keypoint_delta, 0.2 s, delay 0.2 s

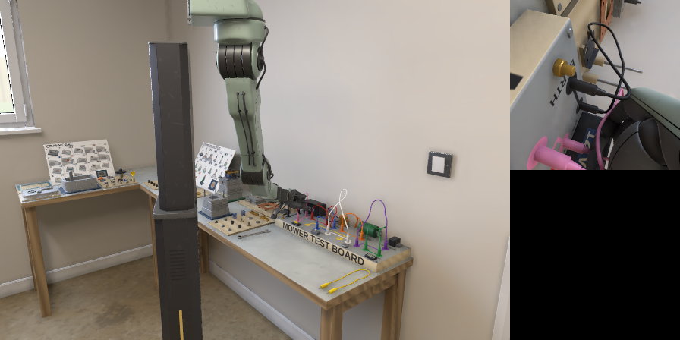R 260 596 1692, 90 43 10, -11 0 99, 0, tips 23 47 129, 25 62 131, 8 54 76, -14 52 67. Base. Camera 671, 0 23 97, 100 0 0

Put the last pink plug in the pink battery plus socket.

R485498498502497495501497507t499491500i498513500m500499510r500497512 B500500500
